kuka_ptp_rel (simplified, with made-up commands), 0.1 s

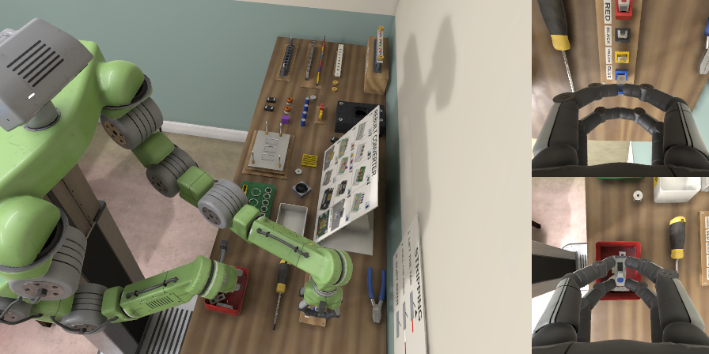R joints -16 -50 81 87 78 -137 79, 348 -12 957, 1 43 -90, 100 -1 1, 10, tips 19 -13 145, 18 13 146, -18 13 146, -18 -14 146. L joints -25 38 39 22 42 -122 -113, 609 -44 925, -1 0 -100, 100 0 -1, 1, tips 19 8 131, 18 -8 130, -18 -5 131, -18 4 130. Torso joints 721. Base. Camera 541 -468 1990, -11 62 -78, 98 18 0

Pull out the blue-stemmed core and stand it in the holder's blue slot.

R: PTP_REL {A1 -0.06, A2 0.01, A3 -0.11, A4 0.13, A5 -0.02, A6 0.00, A7 0.05}
R: GRIP(0.2)
L: PTP_REL {A1 0.00, A2 -0.16, A3 0.15, A4 0.06, A5 0.03, A6 -0.05, A7 0.03}
L: GRIP(0.0)
